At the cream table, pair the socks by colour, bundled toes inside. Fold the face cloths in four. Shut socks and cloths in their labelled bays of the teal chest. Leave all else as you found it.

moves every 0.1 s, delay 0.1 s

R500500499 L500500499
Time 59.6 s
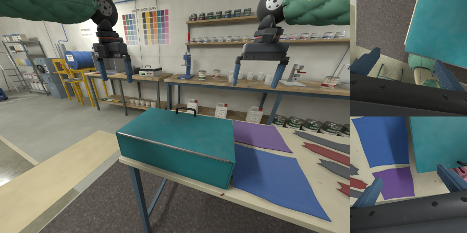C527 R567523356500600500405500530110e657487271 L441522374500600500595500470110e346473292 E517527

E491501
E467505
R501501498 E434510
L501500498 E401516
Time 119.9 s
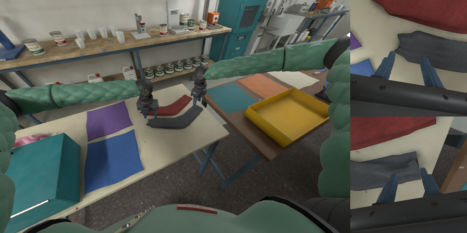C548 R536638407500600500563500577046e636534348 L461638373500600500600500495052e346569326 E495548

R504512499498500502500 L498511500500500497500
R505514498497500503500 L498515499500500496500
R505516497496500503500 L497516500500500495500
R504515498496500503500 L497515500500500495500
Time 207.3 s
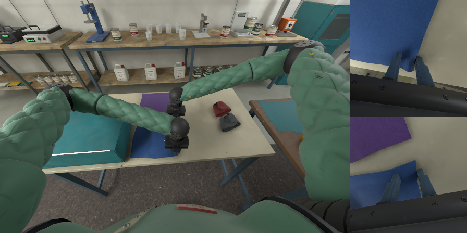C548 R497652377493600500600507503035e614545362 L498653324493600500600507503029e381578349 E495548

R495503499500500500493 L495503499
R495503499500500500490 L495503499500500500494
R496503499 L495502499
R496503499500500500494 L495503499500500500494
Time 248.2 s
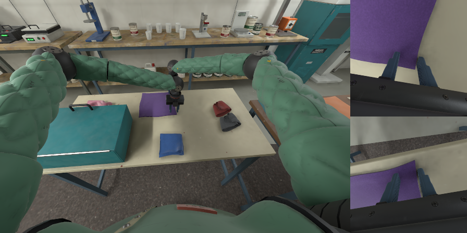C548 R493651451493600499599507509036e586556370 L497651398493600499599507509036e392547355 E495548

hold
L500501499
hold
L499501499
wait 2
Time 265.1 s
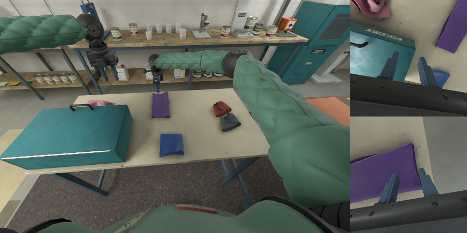C548 R467641445500600494498506600040e565555373 L419583389500600500599501514040e328522302 E495548

R500514498496497500500
R501513499497497500500
R501513499497497500500
R501512499497497500500
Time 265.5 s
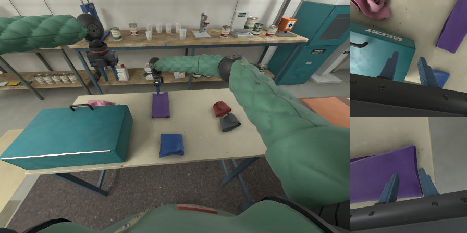C548 R467647445501599489494511599040e561560373 L419583389500600500599501514040e328522302 E495548

R500508499
R501505499499499500500
R501503499
hold
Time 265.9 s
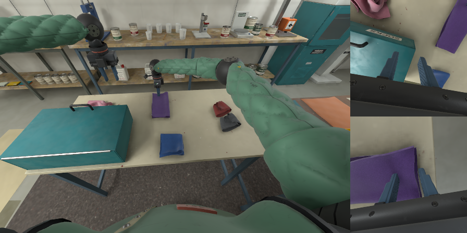C548 R467650445501599486491514599040e559563373 L419583389500600500599501514040e328522302 E495548

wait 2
R502501499
R502502499
R501503498
R501503498
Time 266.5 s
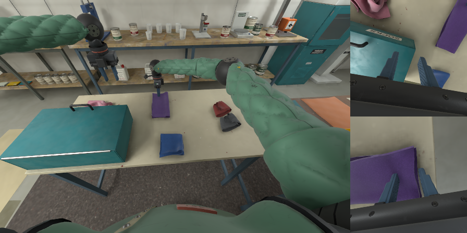C548 R467651445501599486491514599040e559563373 L419583389500600500599501514040e328522302 E495548

R501503499
R501503499
R501504498
hold
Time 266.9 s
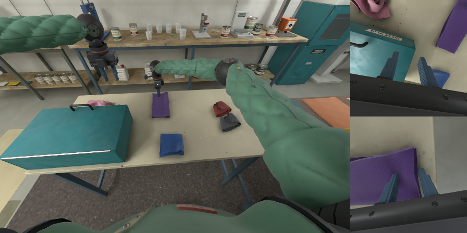C548 R467652445501599486491514599040e559564373 L419583389500600500599501514040e328522302 E495548

R501503498500500500493
R501503497
R501503495500500500490
R501502494500500500494
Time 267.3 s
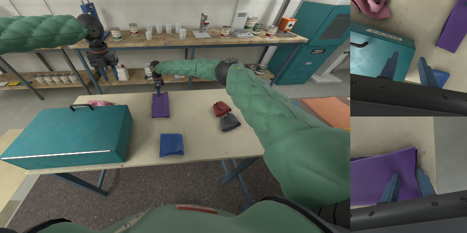C548 R467652445501599486491514599033e559564373 L419583389500600500599501514040e328522302 E495548

R501502494499500500490
R501502495
R501502495500500500495
R501502494
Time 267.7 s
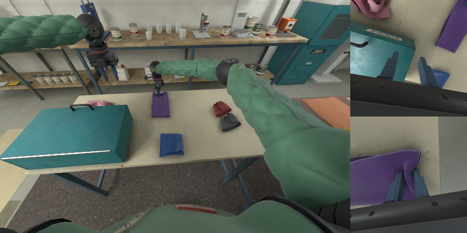C548 R467652443501599486491514599020e560564373 L419583389500600500599501514040e328522302 E495548

R502503494500500500494
R501503495
R501502496500499500494
R501502496500499500494
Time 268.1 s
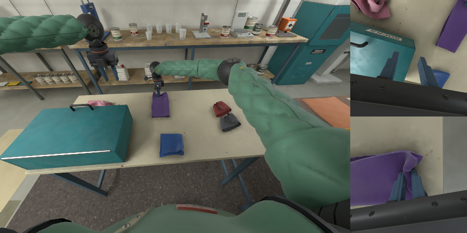C548 R467652442501599486491514599012e561564373 L419583389500600500599501514040e328522302 E495548

R501503497500500500494
R501503498500500500494
R501503498500500500495
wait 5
R501500498
